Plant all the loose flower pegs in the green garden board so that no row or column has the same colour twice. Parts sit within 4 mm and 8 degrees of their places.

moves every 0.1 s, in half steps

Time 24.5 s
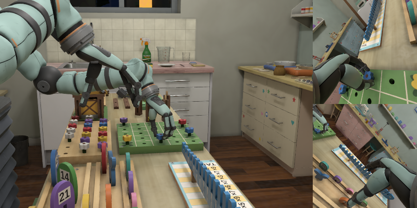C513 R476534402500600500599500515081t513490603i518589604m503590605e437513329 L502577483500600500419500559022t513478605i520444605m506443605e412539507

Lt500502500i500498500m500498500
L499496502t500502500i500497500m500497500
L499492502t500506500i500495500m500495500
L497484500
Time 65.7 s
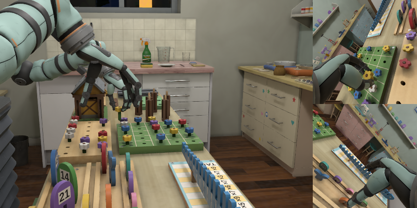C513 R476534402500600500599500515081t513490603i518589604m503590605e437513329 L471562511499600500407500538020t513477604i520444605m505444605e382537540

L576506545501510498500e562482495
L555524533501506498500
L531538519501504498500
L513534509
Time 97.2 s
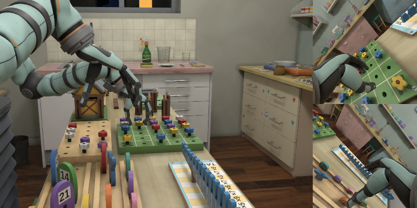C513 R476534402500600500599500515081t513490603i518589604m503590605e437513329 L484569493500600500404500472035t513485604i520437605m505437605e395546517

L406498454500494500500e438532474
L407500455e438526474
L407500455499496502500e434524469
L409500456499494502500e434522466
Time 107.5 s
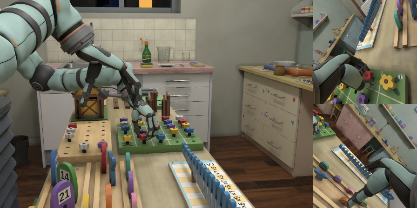C513 R476534402500600500599500515081t513490603i518589604m503590605e437513329 L489577481499600500414499551020t513477604i520444605m505444605e403539523

L498500499
hold
hold
L499498502t500492498i499503499m500503499
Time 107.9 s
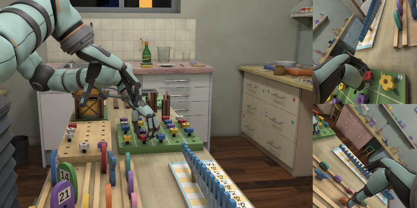C513 R476534402500600500599500515081t513490603i518589604m503590605e437513329 L489577481499600500414499551020t513477604i520444605m505444605e403539522

Lt500497500i500501500m500501500
Lt500501500i500499500m500499500
Lt500501500i500499500m500499500
Lt500502500i500498500m500498500
L498494499t500502500i500497500m500497500
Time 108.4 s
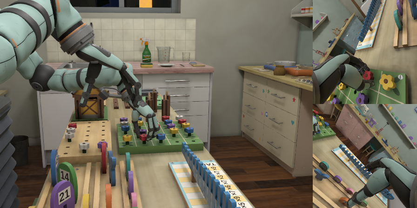C513 R476534402500600500599500515081t513490603i518589604m503590605e437513329 L489577481499600500414499551023t512478605i520443605m505442605e403539522

L498484499t500506500i500494500m500494500
L494476501498502499500
L479466502498506499500m500497500
L461462504500510500500
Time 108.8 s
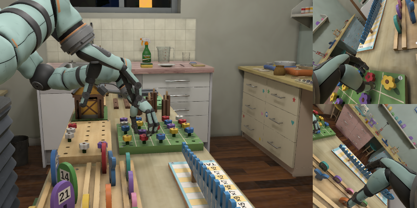C513 R476534402500600500599500515081t513490603i518589604m503590605e437513329 L488572481500600500415500553034t512484605i520437605m505437605e403539524

L432474506500518500500e459506530
L407490508500524500500e438510537
L392496508500526500500e426504543
L388498510500528500500e423498544
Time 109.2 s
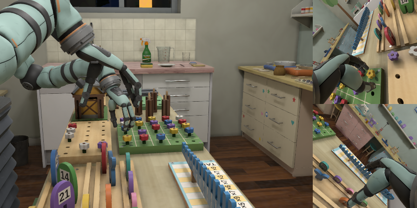C513 R476534402500600500599500515081t513490603i518589604m503590605e437513329 L469569483501600500425501566035t512484605i520437605m505437605e389540533

L390500511500530503500e424492542
L391500509500530503500e425488541
L392498508499528502500e422482538
L398502507499526502500e424480532
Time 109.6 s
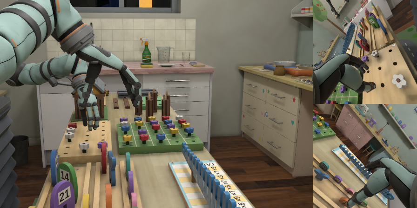C513 R476534402500600500599500515081t513490603i518589604m503590605e437513329 L445569485501600500441500581035t512484605i520437605m505437605e372538542

L418516506499522502500e437488517
L446530504499514502500
L474530502500508503500
L492524501
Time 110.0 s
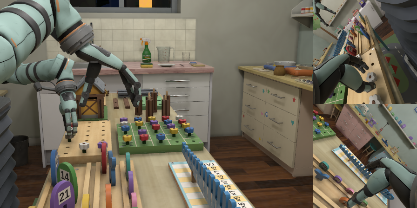C513 R476534402500600500599500515081t513490603i518589604m503590605e437513329 L433574486500600500450500587035t512484605i520437605m505437605e361537543

L497512500
hold
hold
L498498499t500496500i500503500m500503500
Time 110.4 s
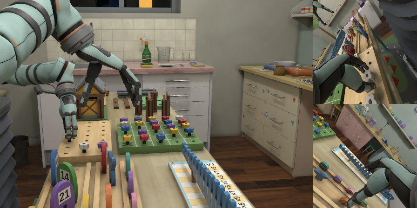C513 R476534402500600500599500515081t513490603i518589604m503590605e437513329 L433577486500600500451500587035t512484605i520437605m505437605e360537543

L498500499t500490500i500508500m500508500
L498500499t500488500i500512500m500512500
Lt501497500i500501500m500501500
Lt501494498i499502499m500502499
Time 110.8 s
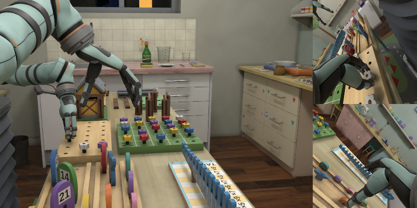C513 R476534402500600500599500515081t513490603i518589604m503590605e437513329 L433577486500600500451500587022t512478605i520443606m505443606e360537543

L498496499t501489497i499503499m500502498
L498488499t501489497i499505499m500505498
L500476500i499506498m500505498
L500458500m500506498
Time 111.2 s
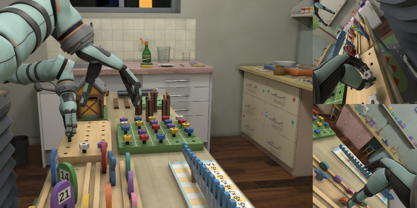C513 R476534402500600500599500515081t513490603i518589604m503590605e437513329 L433573486500600500451500587020t513476604i520443605m505443605e361536544

L504444501i499506499
L529442503500496500500t500490497m500505499e541484514
L559448510500494500500e561488506
L582468511500492500500e574494498
